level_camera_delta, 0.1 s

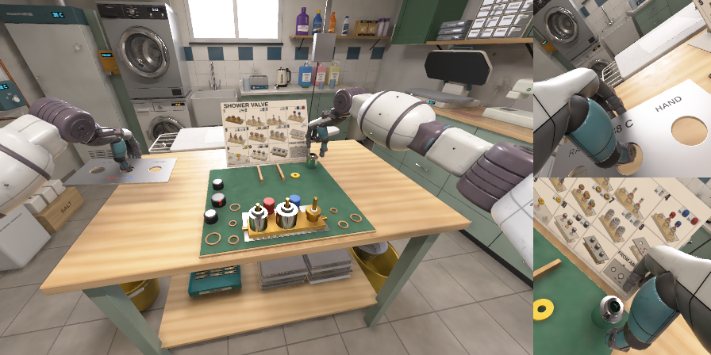R 215 370 803, -1 100 -1, -42 0 91, 48, tips 22 11 153, 21 105 155, 9 54 93. L -473 336 612, -3 98 18, 17 19 -97, 50, tips 21 -23 153, 30 -93 155, 6 -93 155. Base. Head -10 33. Camera 478, 0 55 84, 100 0 0

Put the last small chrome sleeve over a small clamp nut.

R500499500501500500501t500500500i500500500m500500500 L500498499500500500485t501486498i500509499m500503499 B500500500 E500501
